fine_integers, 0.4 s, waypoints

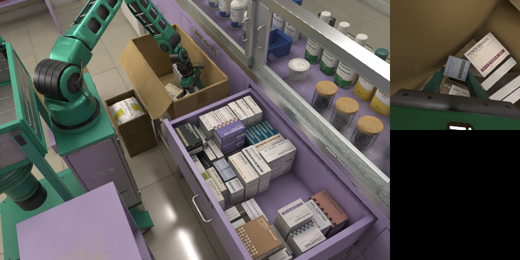R 828 67 477, 24 -28 -93, -76 -65 -1, 63. Camera 357 -996 1617, 23 60 -77, 89 -44 -8
82762,6676,47748,26721,-12367,5135,6263

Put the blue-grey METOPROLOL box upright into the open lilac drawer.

81855,5752,63401,26524,-12625,5086,5986
